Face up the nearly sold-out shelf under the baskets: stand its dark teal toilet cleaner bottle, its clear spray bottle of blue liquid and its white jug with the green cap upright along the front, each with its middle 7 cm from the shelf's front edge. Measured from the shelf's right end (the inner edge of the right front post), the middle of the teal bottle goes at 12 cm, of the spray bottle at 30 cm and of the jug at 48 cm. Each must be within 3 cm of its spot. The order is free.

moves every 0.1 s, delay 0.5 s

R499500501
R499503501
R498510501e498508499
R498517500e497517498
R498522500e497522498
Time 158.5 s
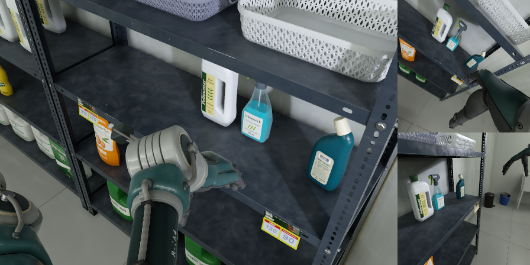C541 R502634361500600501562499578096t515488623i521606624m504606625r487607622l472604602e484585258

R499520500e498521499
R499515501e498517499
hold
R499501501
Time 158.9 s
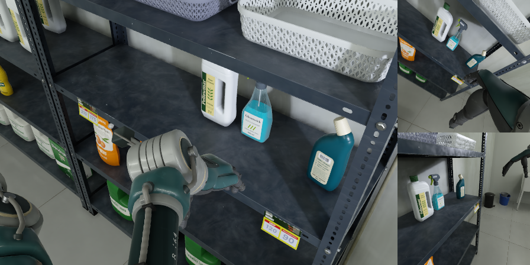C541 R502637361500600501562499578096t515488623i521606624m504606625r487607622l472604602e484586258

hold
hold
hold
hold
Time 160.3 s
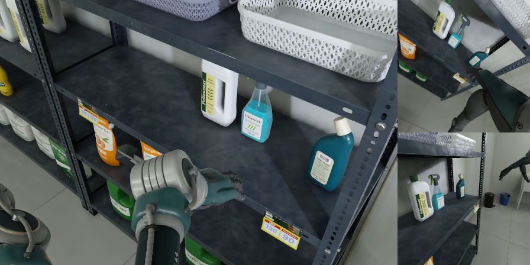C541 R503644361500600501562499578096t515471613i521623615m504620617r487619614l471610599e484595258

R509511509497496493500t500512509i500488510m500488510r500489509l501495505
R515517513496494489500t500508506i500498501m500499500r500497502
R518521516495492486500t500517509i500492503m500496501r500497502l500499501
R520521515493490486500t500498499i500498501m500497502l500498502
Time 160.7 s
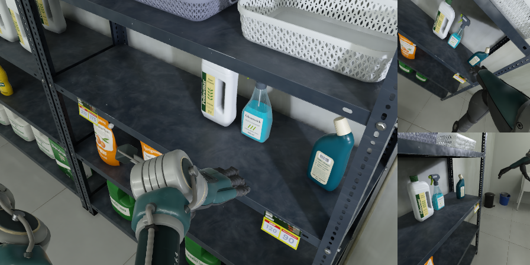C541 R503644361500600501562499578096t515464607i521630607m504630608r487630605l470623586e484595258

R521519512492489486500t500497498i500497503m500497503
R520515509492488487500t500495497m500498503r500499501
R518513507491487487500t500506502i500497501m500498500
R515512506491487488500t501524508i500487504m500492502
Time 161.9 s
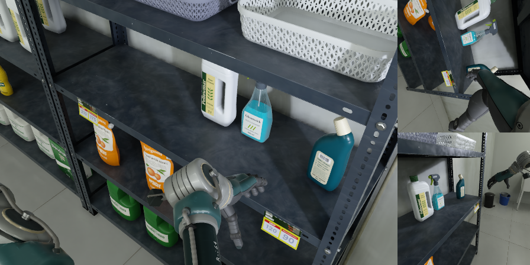C541 R525661371548586484524505597096t515480618i521615618m504617619r487619615l472615594e502613273

R509507502488488490500
R510507503488488490500
R510506502488488491500
R509506503488488491500
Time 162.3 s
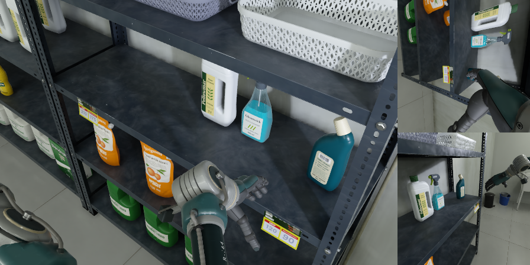C541 R531664372562576481508518598096t515476617i521617617m504618619r487619615l472615594e504618276

R509505503488488490500
R509506504488489490500
R509506504488489491500
R509505504487489491500
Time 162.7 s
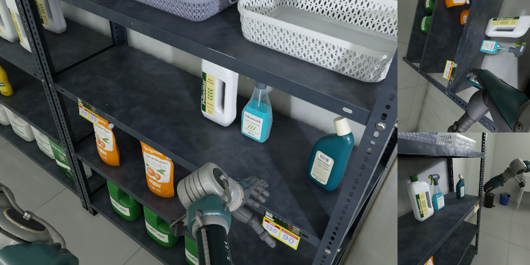C541 R536667373576563481495535594096t515476617i521617617m504618619r487619615l472615594e506624279

R509505504487489491500
R509505505487489491500
R509505505487489491500
R508505505487489490500
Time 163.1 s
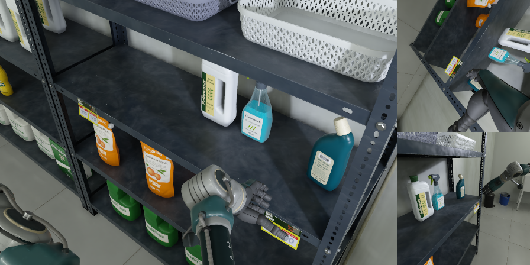C541 R541669374586549484486552584096t515476617i521617617m504618619r487619615l472615594e507628282

R508504505487490490500
R508504506486490491500
R509503507486490491500
R508504507486490491500
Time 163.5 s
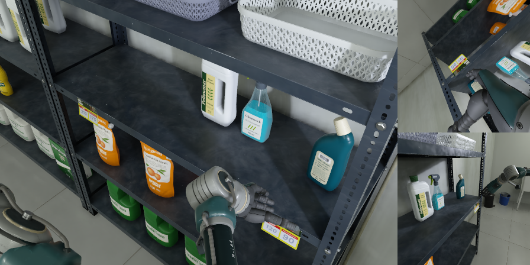C541 R546671377593535491481569570096t515476617i521617617m504618619r487619615l472615594e508632285

R507504507486491491500
R507503507486491490500
R508503508486491490500
R507503508485491491500
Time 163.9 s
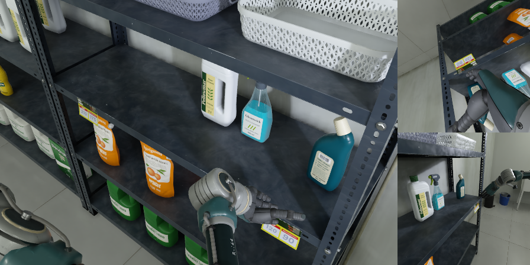C541 R550672379598521500482583553096t515476617i521617617m504618619r487619615l472615594e509636288

R507503508485491491500
R506502509486491491500
R506502509486492491500
R506502510485492490500
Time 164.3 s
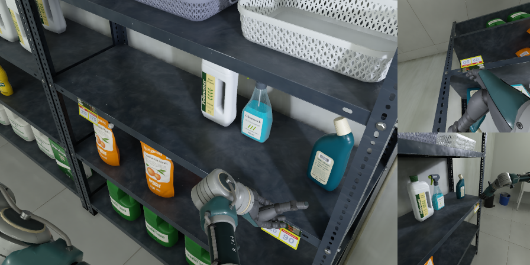C541 R554673383599508510489594533096t515476617i521617617m504618619r487619615l472615594e510639292

R506502510485492490500
R505502510485493490500
R504501511485493491500
R504501512485493491500
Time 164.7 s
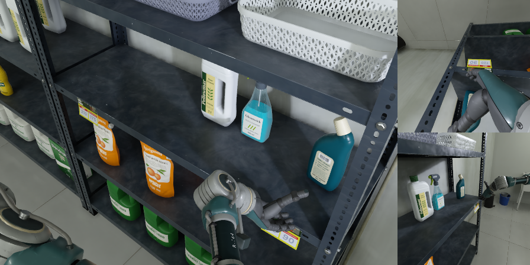C541 R558674387598499522499599511096t515476617i521617617m504618619r487619615l472615594e510642297

R504501512484494490500
R504501511484494490500
R504500512485494490500e503500513
R503501512485494491500
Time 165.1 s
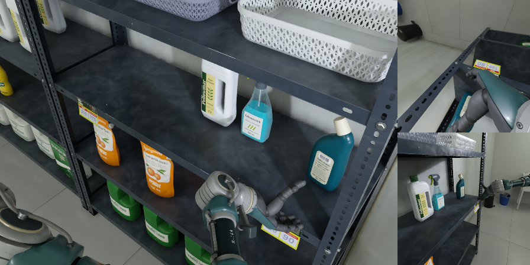C541 R560675392594491533513599490096t515476617i521617617m504618619r487619615l472615594e511644301

R502501513484495491500
R502500513484495490500
R502500512484495490500
R502500512484496490500
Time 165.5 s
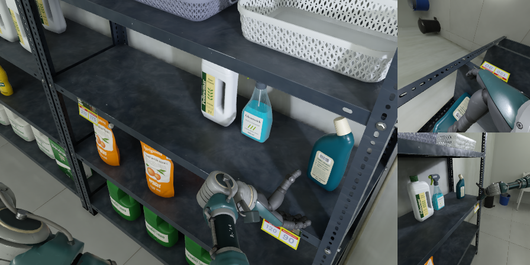C541 R563676397589487544528591470096t515476617i521617617m504618619r487619615l472615594e512647307

R502499512484496490500
R502499513484496490500
R502499512484496490500
R503499511484497490500
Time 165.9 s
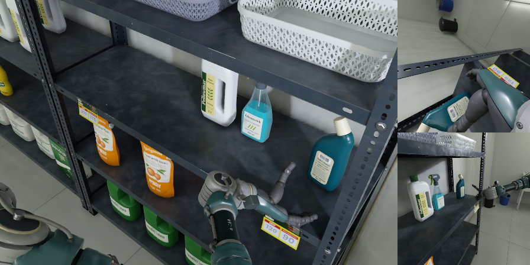C541 R564676403583486554543577453096t515476617i521617617m504618619r487619615l472615594e512647312

R503499510484497490500
R504499511484497490500
R505499510484498490500
R507498510484498491500
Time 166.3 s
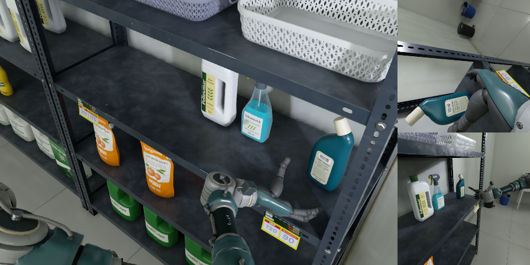C541 R565676408579488561554560442096t515476617i521617617m504618619r487619615l472615594e513648318

R508498509485498491500
R508498506489499493500
R505499504493499495500
R502498502496499498500
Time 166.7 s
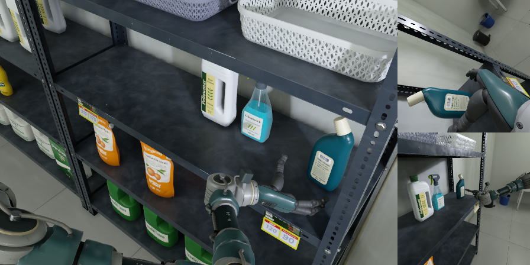C541 R567677413574492567565534432096t515476617i521617617m504618619r487619615l472615594e513648323

hold
hold
hold
hold
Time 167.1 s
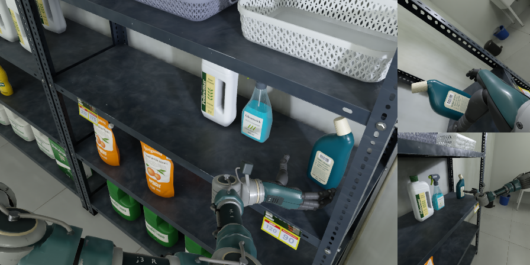C541 R571676416572497569569513429096t515476617i521617617m504618619r487619615l472615594e513648327

hold
R498499499
hold
hold
R498499500
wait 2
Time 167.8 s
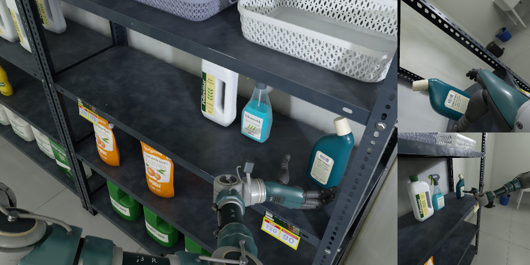C541 R571676417571498570570511429096t515476617i521617617m504618619r487619615l472615594e513647327

R501498503499500499500
R505496509498500498500
R513495516496500497500
R520496522495500497500
R524496524495500497500
R523497524497500498500t500501500i500499501m500499501r500499500
R520498520t500506503i500495503m500494503r500495503l500496504
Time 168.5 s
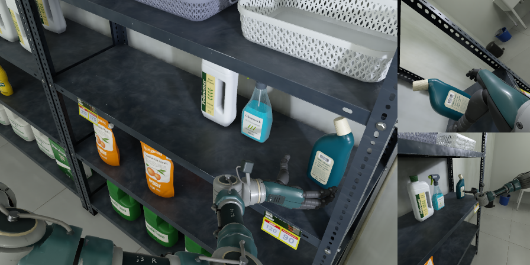C541 R571676417571498570570511429096t515476617i521617617m504618619r487619615l472615594e513647328

R516498517i500494504
R512498513i500494503m500494503r500496503l500495504
R509498511r500496503l500496503
R506499507i500498501r500497502
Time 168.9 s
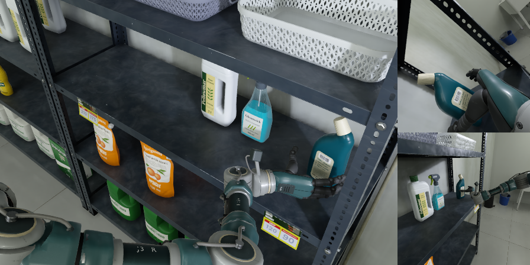C541 R579675425571499570570503429096t515476617i521617617m504618619r487619615l472615594e512648337

R502499503t500501501
Ri500501500r500498501l500499501
Rt500505501i500498500m500499500r500495502l500496503
Rt500512503i500494502m500497501
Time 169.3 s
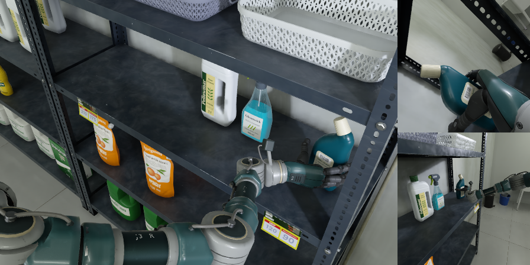C541 R587675433571499570570502429096t515481619i521612621m504612622r488614617l472611598e510648346

Rt500514504i500492503m500495502r500495501
Rt500504501i500497501m500498501
Rt500498500i500501500
Rt500499500i500500501m500499500r500499500
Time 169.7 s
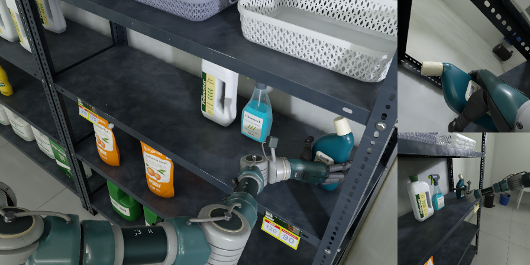C541 R589675435571499570570502429096t515482620i521611622m504610623r488611620l471608600e509648349

Ri500499500m500499500
Ri500498501r500499500
Rt500503501i500496501m500499501r500499500
Rt500505501
